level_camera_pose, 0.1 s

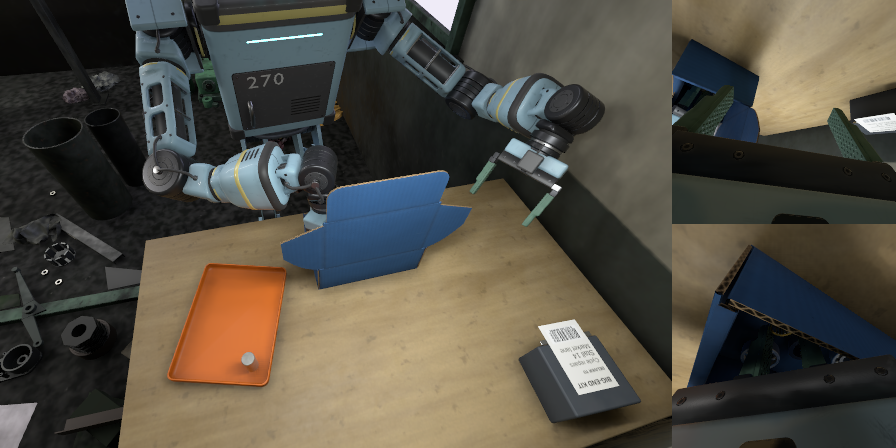R 16 609 429, 18 98 -10, 51 0 86, 28. L 360 485 446, -43 81 -40, 68 0 -73, 110. Base. Camera 1483, 2 78 62, 100 -3 0
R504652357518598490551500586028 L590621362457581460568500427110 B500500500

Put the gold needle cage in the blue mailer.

R504653357518598490551500586040
